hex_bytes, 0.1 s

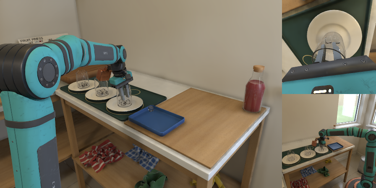R -99 443 1003, 12 99 9, -70 15 -70, 22. Camera 500, -2 40 92, 100 4 0

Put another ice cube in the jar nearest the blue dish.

8038037587FA8047FFD9C
